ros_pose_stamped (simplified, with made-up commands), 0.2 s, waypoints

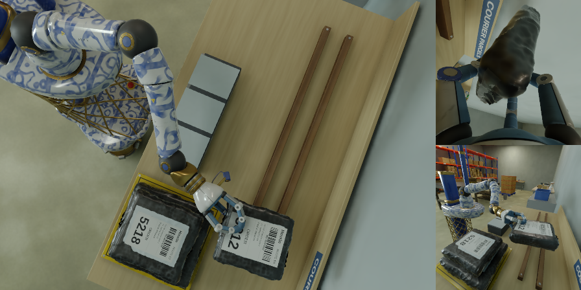R 781 -290 1063, 92 -39 -2, 1 -1 100, 35, tips 0 -46 146, 6 14 141, -5 14 141. Base. Camera 679 -213 1962, -3 12 -99, 93 36 1
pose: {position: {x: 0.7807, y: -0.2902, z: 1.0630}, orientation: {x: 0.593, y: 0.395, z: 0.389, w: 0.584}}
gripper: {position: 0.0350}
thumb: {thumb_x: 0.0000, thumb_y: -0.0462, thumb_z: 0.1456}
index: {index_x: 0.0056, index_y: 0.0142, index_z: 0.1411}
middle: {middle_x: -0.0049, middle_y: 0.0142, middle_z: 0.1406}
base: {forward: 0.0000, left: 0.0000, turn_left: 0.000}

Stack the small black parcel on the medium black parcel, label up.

pose: {position: {x: 0.6958, y: -0.3276, z: 1.0683}, orientation: {x: 0.604, y: 0.406, z: 0.383, w: 0.569}}
gripper: {position: 0.0203}
thumb: {thumb_x: 0.0000, thumb_y: -0.0117, thumb_z: 0.1358}
index: {index_x: -0.0129, index_y: -0.0073, index_z: 0.1225}
middle: {middle_x: 0.0121, middle_y: -0.0067, middle_z: 0.1236}
base: {forward: 0.0002, left: 0.0000, turn_left: 0.000}
